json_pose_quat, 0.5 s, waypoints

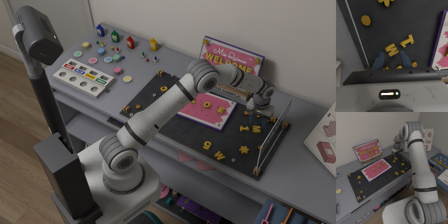R 704 -114 56, 0 0 -100, -32 95 0, 45. Base. Camera -318 -828 1487, 40 54 -74, 77 -63 -5
{"arm": {"position": [0.704, -0.114, 0.056], "rotation": [0.000, -0.162, 0.987, 0.002], "gripper": 0.045}, "base": [0.000, 0.000, 0.000]}

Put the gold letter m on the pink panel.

{"arm": {"position": [0.704, -0.114, 0.029], "rotation": [0.000, -0.380, 0.925, 0.002], "gripper": 0.043}}
